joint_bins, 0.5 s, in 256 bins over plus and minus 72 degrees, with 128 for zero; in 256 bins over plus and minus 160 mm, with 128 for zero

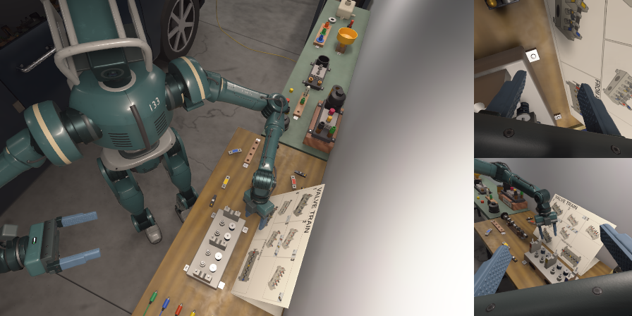R joints 10 72 9 118 -36 61 -77, 380 -218 1251, 20 96 -17, 92 -12 38, 110. L joints 61 56 -75 105 67 -66 -37, 489 231 932, 27 -18 -95, 96 11 25, 64. Torso joints 477. Base. Camera 687 -89 1903, -40 36 -84, 55 83 9

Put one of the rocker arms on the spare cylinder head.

128 128 128 128 128 128 128 255 105 148 131 126 149 157 138 149 128 128 128 128
